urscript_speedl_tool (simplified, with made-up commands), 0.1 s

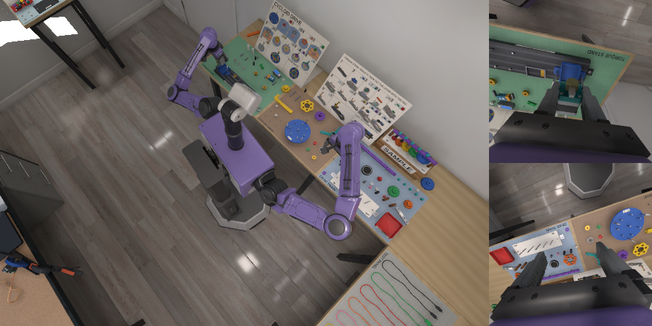R 356 1084 393, 0 100 0, -57 0 82, 94. L -189 1246 1042, 15 98 14, -68 0 73, 42. Base. Camera 1374, -3 95 31, 100 4 0

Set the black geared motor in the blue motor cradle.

right: speedl(in_tool([0.000, 0.000, 0.000, 0.00, 0.00, 0.00]), a=5)
right: rq_move(0)
left: speedl(in_tool([0.022, 0.001, 0.092, 0.00, 0.00, 0.00]), a=5)
left: rq_move(167)
set_base([0.000, 0.000, 0.00])
